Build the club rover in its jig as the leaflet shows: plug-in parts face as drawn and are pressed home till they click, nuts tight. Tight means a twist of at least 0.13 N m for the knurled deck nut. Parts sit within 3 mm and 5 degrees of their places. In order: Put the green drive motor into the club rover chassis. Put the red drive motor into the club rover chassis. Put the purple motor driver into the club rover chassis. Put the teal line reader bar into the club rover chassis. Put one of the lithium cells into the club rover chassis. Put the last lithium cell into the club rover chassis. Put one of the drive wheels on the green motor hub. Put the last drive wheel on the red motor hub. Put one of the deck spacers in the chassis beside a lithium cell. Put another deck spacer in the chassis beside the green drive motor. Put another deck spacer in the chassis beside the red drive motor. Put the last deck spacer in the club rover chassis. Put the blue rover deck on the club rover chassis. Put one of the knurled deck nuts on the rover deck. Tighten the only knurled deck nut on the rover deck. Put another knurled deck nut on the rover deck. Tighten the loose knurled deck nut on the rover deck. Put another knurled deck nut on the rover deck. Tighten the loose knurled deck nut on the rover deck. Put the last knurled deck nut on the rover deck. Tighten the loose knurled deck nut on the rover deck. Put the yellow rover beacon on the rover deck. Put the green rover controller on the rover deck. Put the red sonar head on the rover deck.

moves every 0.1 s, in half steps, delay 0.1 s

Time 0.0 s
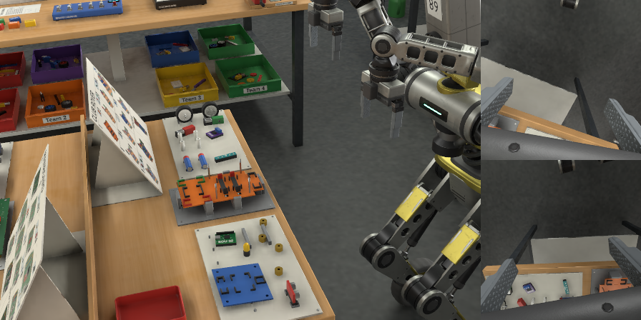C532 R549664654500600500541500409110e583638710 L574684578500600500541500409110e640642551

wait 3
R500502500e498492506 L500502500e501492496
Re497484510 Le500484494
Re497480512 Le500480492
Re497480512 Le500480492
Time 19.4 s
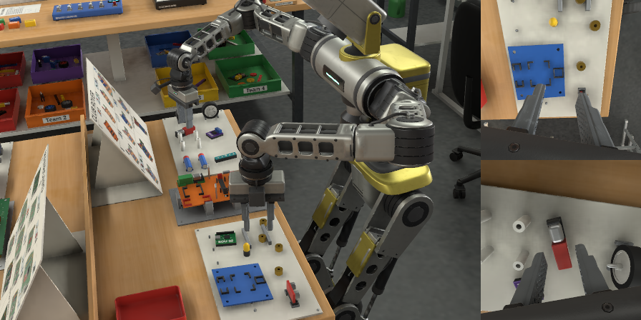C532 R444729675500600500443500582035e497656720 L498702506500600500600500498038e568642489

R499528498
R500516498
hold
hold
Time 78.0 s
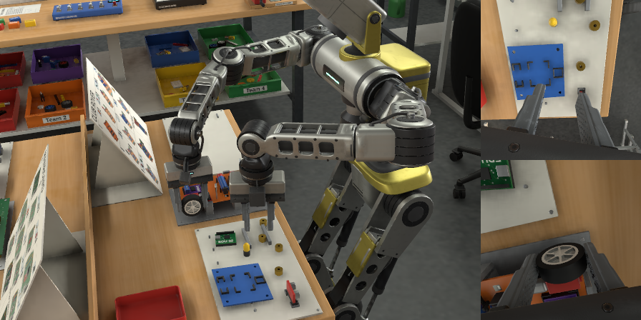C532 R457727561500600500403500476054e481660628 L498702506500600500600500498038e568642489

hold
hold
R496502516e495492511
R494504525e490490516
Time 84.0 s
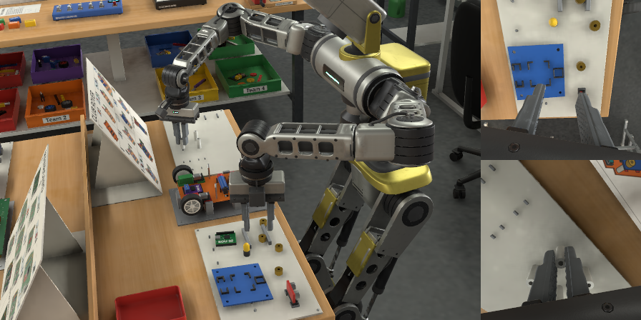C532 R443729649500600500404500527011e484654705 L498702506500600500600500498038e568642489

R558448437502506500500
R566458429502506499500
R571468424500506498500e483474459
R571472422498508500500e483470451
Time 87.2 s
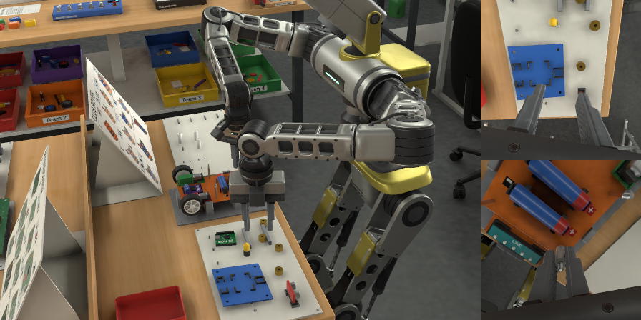C532 R487724601500600500409500542011e474645668 L498702506500600500600500498038e568642489

R500504500
hold
hold
R500502500500500500512
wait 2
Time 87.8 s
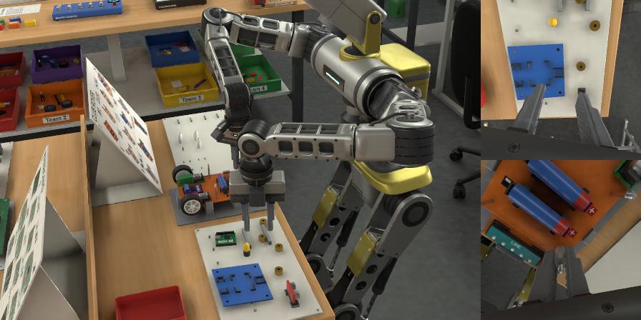C532 R487724601500600500409500542022e474646668 L498702506500600500600500498038e568642489

hold
R500490500
R500474500
R496456507500502500500
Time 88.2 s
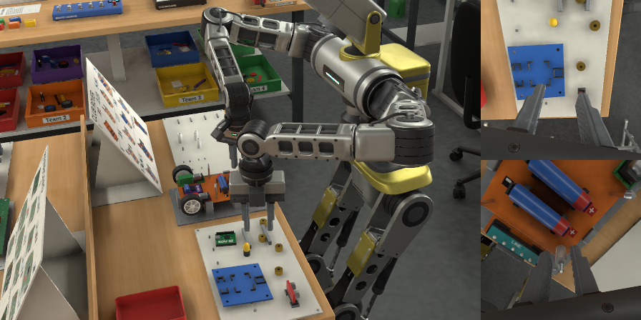C532 R487723601500600500409500542023e474645668 L498702506500600500600500498038e568642489

R492442519500506500500
R478448540500512500500
R461472569500522500500e517486580
R448494591500530498500
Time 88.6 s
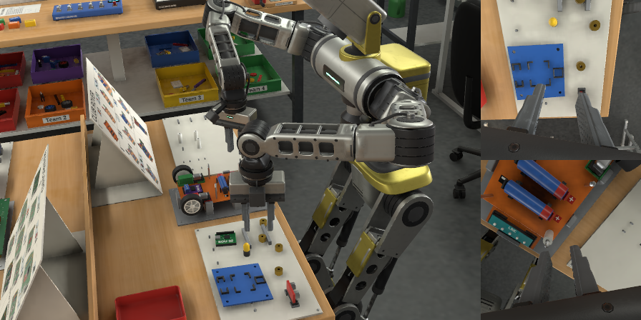C532 R484713607499600500412500548023e476641675 L498702506500600500600500498038e568642489

R447506599500532498500
R447514597500530500500
R447518595502530500500
R447518595502530500506
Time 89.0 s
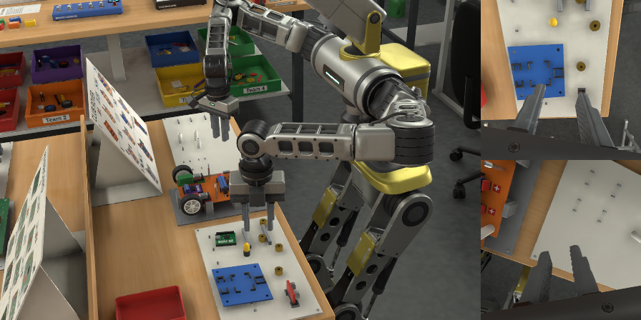C532 R474714625500600499424501565023e481643695 L498702506500600500600500498038e568642489

R448520593502530500500e539520571
R450522591500530500500e539518560
R451522587500528502500
R454522584502528500500
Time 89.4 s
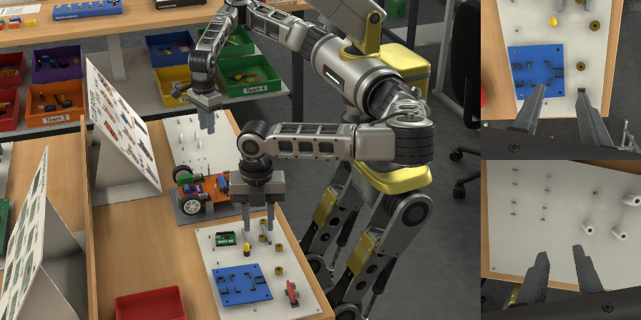C532 R462719647500600499442501581029e489648711 L498702506500600500600500498038e568642489

R455526580502526500500
R462526565502522500500
R475526546500514500500
R486518525500508500500
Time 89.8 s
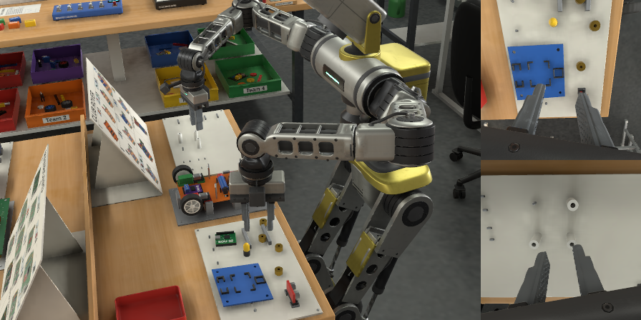C532 R453724663500600500457500590029e496653718 L498702506500600500600500498038e568642489

R493508511
hold
hold
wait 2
R500514498
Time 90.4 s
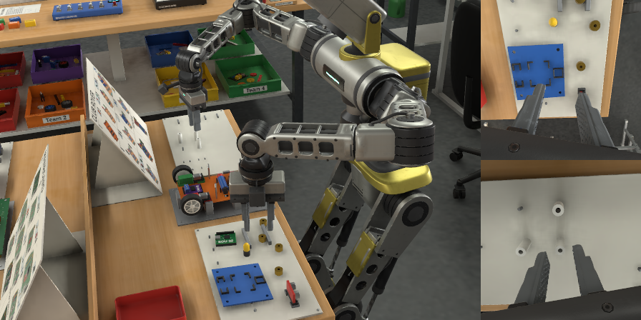C532 R452726665500600500459500591029e496654719 L498702506500600500600500498038e568642489

R500530498
R500536500
R498528500
R500516500
